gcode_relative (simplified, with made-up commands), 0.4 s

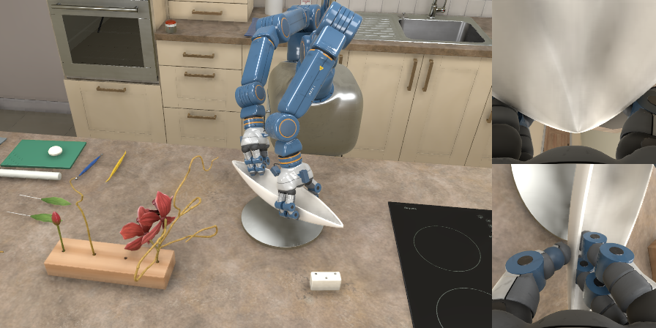R 242 537 93, -10 64 -76, 54 68 49, 0, tips 0 -14 115, 14 11 120, -16 7 119. L 136 709 93, -26 32 -91, -77 -64 0, 66, tips 0 45 116, 15 -44 117, -15 -42 117. Camera 312 1634 871, -2 -82 -57, -100 2 1

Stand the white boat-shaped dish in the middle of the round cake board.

T1 G91 G1 X-4.2 Y5.3 Z-26.7 A-0.2 B-0.4 C-1.3 S0.3
T1 M100 (index) 0.9 -0.8 0.5
T2 G91 G1 X-0.2 Y8.1 Z-26.3 A0.0 B0.0 C-1.3 S50.7
